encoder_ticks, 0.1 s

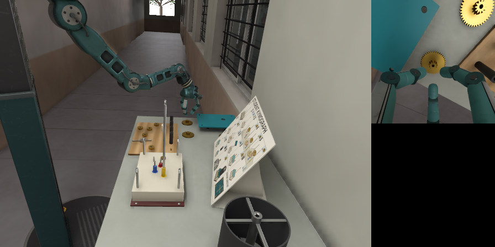R joints -7 34 69 -20 -67 -148, 623 28 69, 0 0 -100, -92 40 0, 28, tips 0 -22 152, 20 11 152, -19 11 152. Torso joints 649. Base. Camera -30 -979 586, 48 76 -44, 86 -51 6
1973,2430,2828,1819,1280,363,28,0,-22,152,20,11,152,-19,11,152,649,0,0,2048

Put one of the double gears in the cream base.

1974,2430,2824,1819,1285,364,28,0,-23,152,20,12,153,-20,11,152,649,0,0,2048
